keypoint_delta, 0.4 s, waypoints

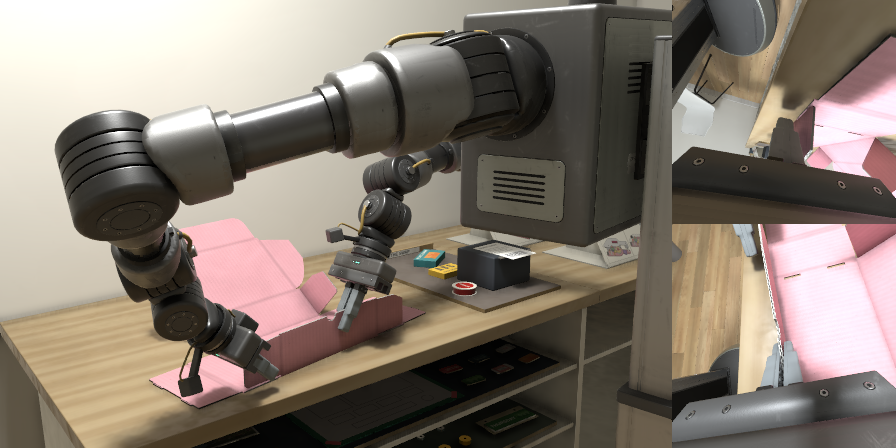R 0 441 1139, -39 84 -39, -71 0 71, 3. L -115 457 988, 50 71 50, -71 0 70, 0. Base. Camera 492, -1 23 97, 100 3 0

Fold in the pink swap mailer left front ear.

R499504500498500503505500497 L466496554496508495502507489 B500500500
